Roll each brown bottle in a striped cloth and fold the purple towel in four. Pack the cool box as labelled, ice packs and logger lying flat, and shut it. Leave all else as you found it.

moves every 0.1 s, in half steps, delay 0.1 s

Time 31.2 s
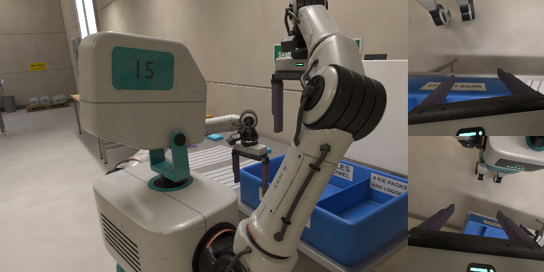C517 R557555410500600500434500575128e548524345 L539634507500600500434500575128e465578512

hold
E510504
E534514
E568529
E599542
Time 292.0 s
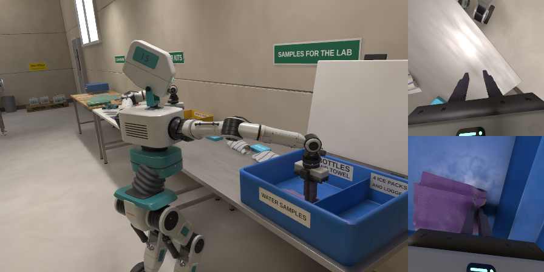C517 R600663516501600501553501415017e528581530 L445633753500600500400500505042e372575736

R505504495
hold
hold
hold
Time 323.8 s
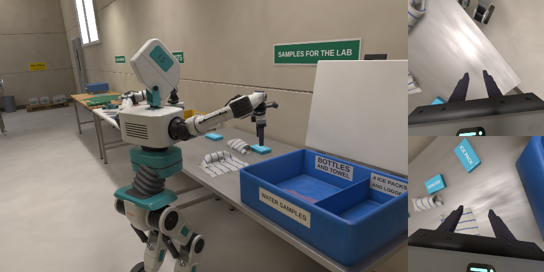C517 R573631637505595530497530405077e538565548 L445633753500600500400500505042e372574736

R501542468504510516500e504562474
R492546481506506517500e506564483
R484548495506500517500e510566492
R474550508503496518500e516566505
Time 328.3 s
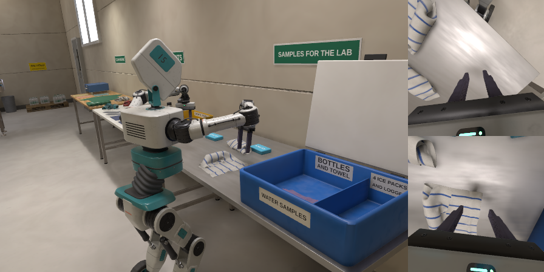C517 R550650659487599494544500410077e551583589 L465633748500600500402500520042e391574741

R491500525500494500500 L488500503 B500500493
R494500519501494498500 L485500504500496500500
R494500515 L485500505
R495500513500498500500 L488500503500498500500
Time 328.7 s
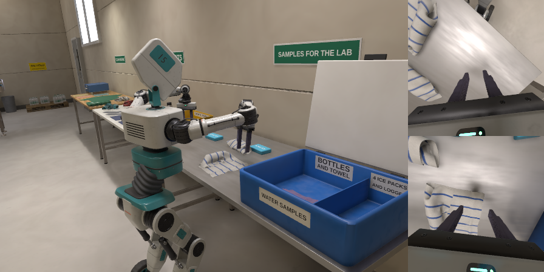C517 R550650661488599493546500411077e549583591 L466633748500600500402500520042e391574741

L492500503
R499500502
hold
L500500500
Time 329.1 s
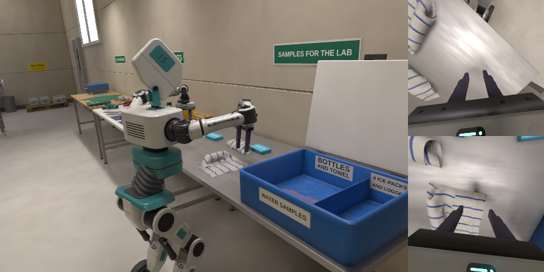C517 R549650663488599493547500412077e549583593 L464633748500600500402500519042e389574742

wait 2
R500504500500500500474 L500502480500502500508
R500506500 L499504456500506500500
R500510500501500498500 L500506433500512500500
R500512500 L503508416500514500500
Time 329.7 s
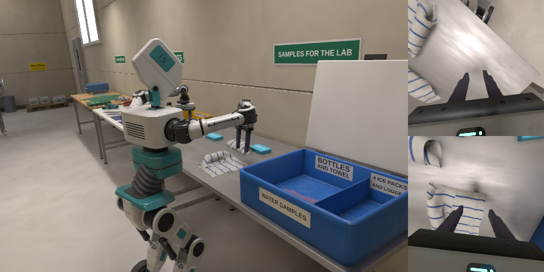C517 R549651663488599493547500412077e549583593 L463633744500600500402500521042e389574742

R500514500502500496500 L508510410500516500500
R500516500 L514510410498516499500
R500516500501500498500 L522510414498518499500e535488495
R500514500501500498500 L530510415498518499500
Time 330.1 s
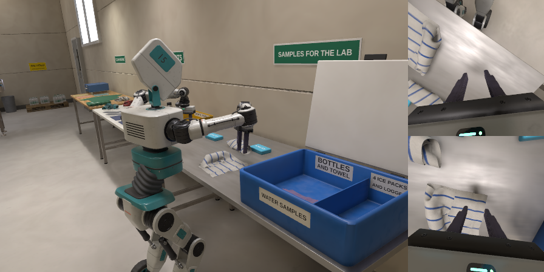C517 R549654663490599494547499412051e549584593 L465635725500600501405500532050e392574741

R501514498503498497500 L540510417500520500500
R500514500 L544510417499520502500
R500514500501500498500 L546510417498520499500
R500514500501500498500 L545510419498520499500
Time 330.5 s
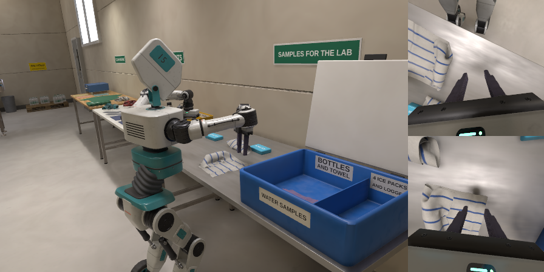C517 R549657663491600495548500412051e550585591 L473637707500600501411499546050e405571739

R500514500 L545512419498520499500e573490470
R500514500502500496500 L548512418498520499500
R500514500 L546516422500522500500
R500514500503500499500 L544522421500522500500
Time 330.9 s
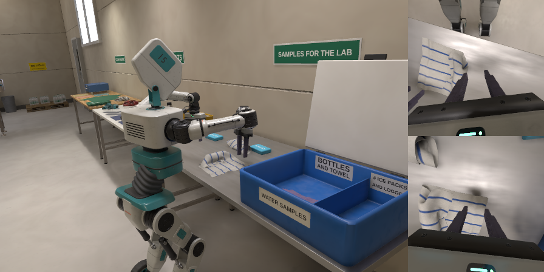C517 R549660663493600496548500412051e550587591 L483640689500600500419500559050e422570732

R502514501503500499500 L544526423499522497500
R500514500501500498500 L544530423499522497500
R498514499502500496500 L543532425498520499500
R500514500 L545536426498520499500
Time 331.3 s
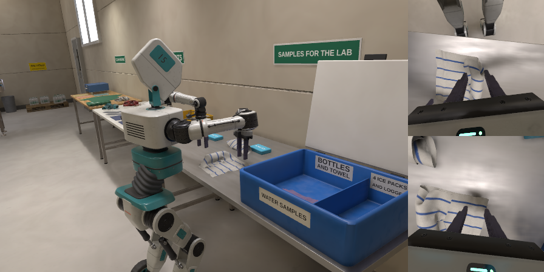C517 R549663663495600497548500412051e550588591 L492646671500600500431500572050e438573723

R502514501501500498500 L543540429501520498500
R500514500501498498500 L542544433501518498500
R500514500 L539548438498516499500
R500514500502500496500 L537550444498514499500
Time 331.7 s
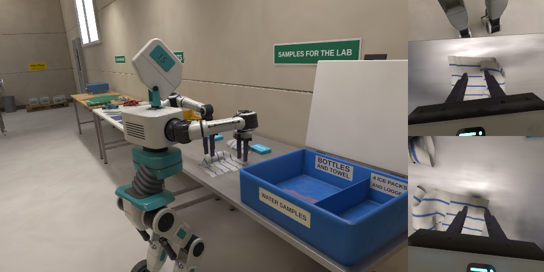C517 R549666663497600498548500412051e550589590 L502654656500600501442499581050e451578710

R500514500 L532550455501512498500
R500514500503500499500 L526546463501510498500
R500514500503500499500 L520542474499506497500
R500512500 L513538484498504499500
